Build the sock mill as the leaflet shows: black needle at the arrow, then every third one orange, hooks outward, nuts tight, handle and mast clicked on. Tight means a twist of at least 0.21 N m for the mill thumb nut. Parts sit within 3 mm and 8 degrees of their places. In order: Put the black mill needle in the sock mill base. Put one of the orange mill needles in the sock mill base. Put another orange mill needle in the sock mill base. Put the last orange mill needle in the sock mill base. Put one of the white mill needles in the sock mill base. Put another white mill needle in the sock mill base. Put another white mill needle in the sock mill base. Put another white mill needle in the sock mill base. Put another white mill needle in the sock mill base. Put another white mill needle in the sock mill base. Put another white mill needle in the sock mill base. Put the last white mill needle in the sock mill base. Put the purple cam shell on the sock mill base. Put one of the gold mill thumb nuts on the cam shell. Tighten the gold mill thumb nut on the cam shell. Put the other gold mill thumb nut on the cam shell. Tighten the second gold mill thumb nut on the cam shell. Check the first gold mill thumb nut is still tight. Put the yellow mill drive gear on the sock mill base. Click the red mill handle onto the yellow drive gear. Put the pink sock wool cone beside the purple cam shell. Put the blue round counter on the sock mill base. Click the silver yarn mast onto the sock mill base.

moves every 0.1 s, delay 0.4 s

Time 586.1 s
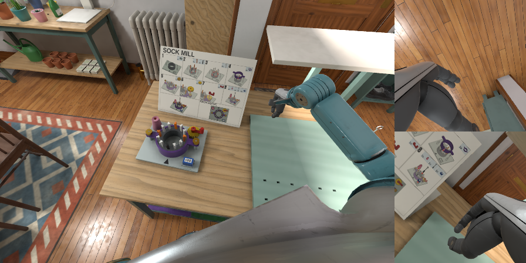C555 R577619362499600501515499599002t516533623i516558623m506544572e608586275 L439695127515524404518404478096t515512623i521394624m504394625e444589158 E479554

R561498492
R560499489
R560499486
R560499485
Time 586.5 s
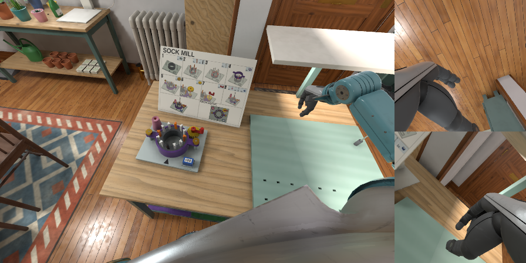C555 R603617363499600500515500599013t515527624i515567626m506544574e616579268 L439695127515524404518404478096t515512623i521394624m504394625e444589158 E479554

R559500485
R559500485
R558500486
R553499487
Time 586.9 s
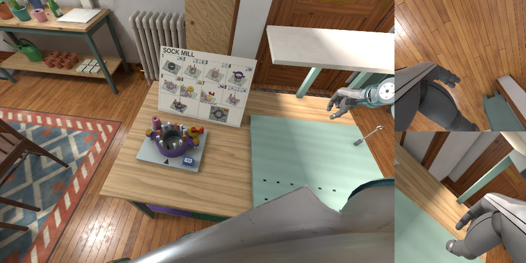C555 R629616358499600500515500599013t515527624i515567626m506544574e620575263 L439695127515524404518404478096t515512623i521394624m504394625e444589158 E479554

R546499489
R537500491
R527500493
R515500496
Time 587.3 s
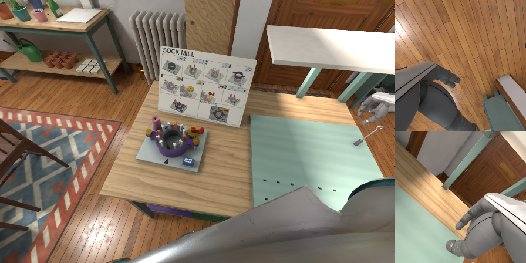C555 R655616352499600500515500599013t515527624i515567626m506544574e622571264 L439695127515524404518404478096t515512623i521394624m504394625e444589158 E479554

hold
hold
hold
R501503501499497500500
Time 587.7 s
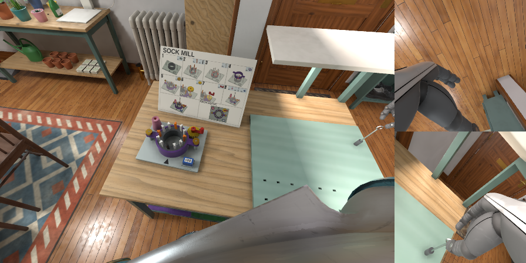C555 R671615348499600501515500599013t515527624i515567626m506544574e624566270 L439695127515524404518404479096t515512623i521394624m504394625e444589158 E479554

R502504503499493500500
R503504504500492500500
R503504503500493500500
R502506501500496499500
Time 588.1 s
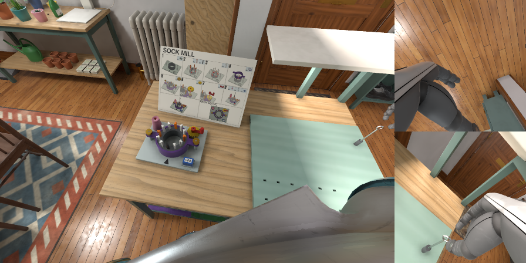C555 R672615348500600500515500599013t515527624i515567626m506544574e624565271 L439695127515524404518404478096t515512623i521394624m504394625e444589158 E479554

R500509501
R500512500
R500513500
R500511500
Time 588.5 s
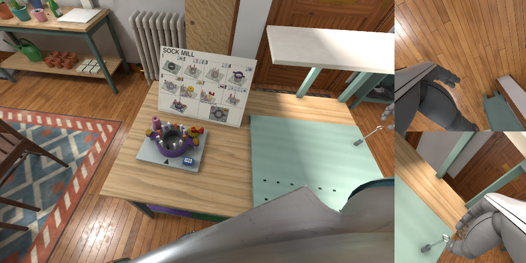C555 R673617349500600500505500600013t515527624i515567626m506544574e623562278 L439695127515524404518404479096t515512623i521394624m504394625e444589158 E479554

R500508500
hold
R500501500
hold
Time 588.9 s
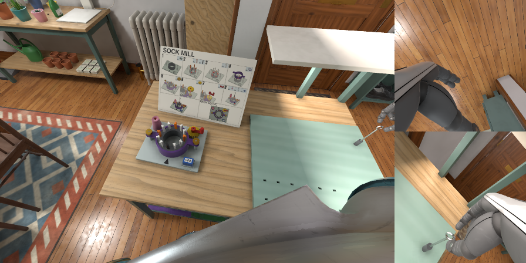C555 R674622349500600500503500600013t515527624i515567626m506544574e622563280 L439695127515524404518404478096t515512623i521394624m504394625e444589158 E479554

hold
R500500500500498501500
R499500499
hold
hold
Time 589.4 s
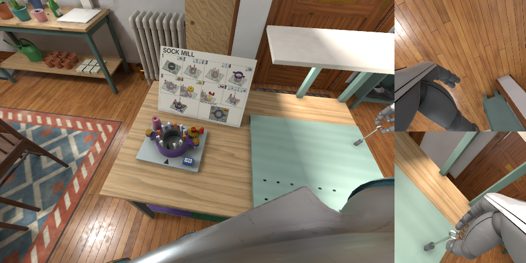C555 R674624349501600500503500600013t515527624i515567626m506544574e621563281 L439695127515524404518404478096t515512623i521394624m504394625e444589158 E479554

hold
hold
Rt500506500i500494500
hold
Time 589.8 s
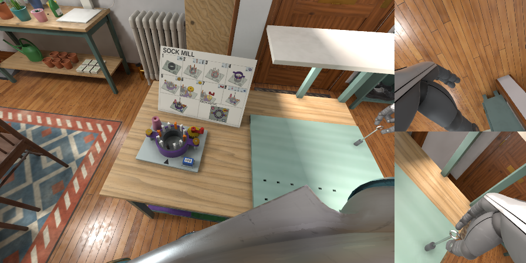C555 R673624349500600500502500600013t515527624i515567626m506544574e621562282 L439695127515524404518404479096t515512623i521394624m504394625e444589158 E479554

Ri501494500
Rt500504500i501494500
Rt500504500i501494500
Ri501494500
Rt500504500i501494500
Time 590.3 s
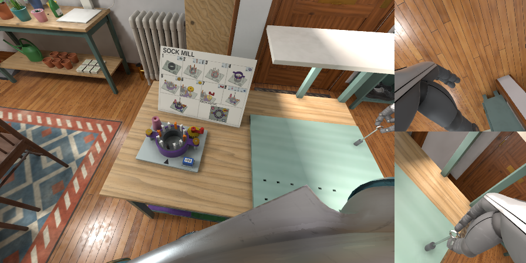C555 R673624349500600500502500600006t515531624i515562626m506544574e621562282 L439695127515524404518404478096t515512623i521394624m504394625e444589158 E479554

Rt499504500i500494499
Rt499504500
Rt500504500
Rt500505500i500499500
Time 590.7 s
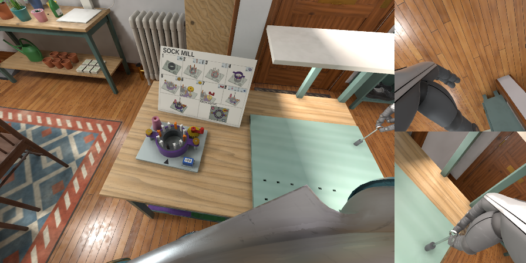C555 R673624349500600500502500600000t516536624i517556626m506544574e621562282 L439695127515524404518404478096t515512623i521394624m504394625e444589158 E479554

Rt500503499i500497499m500500499
Rt501504498i501495498m500500497
Rt501505498i501494498
Rm500500497
